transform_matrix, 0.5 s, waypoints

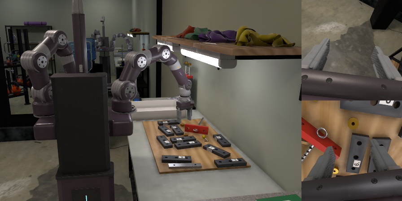R 267 -570 118, 2 -2 -100, -40 92 -3, 70. L 391 157 247, 77 40 -50, 46 -89 -1, 84. Base. Camera -1247 -126 662, 95 -15 -26, -15 -99 0
right matrix: -0.918 -0.396 0.019 0.267 -0.397 0.918 -0.025 -0.570 -0.007 -0.030 -1.000 0.118; gripper: 0.070
left matrix: 0.453 0.456 0.766 0.391 0.221 -0.890 0.399 0.157 0.864 -0.012 -0.504 0.247; gripper: 0.084
base: 0.000 0.000 0.000

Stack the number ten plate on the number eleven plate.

right matrix: -0.812 0.584 0.024 0.235 0.581 0.811 -0.064 -0.627 -0.057 -0.038 -0.998 0.094
left matrix: 0.429 0.522 0.737 0.391 0.252 -0.853 0.458 0.182 0.868 -0.011 -0.497 0.247
base: 0.000 0.000 0.001
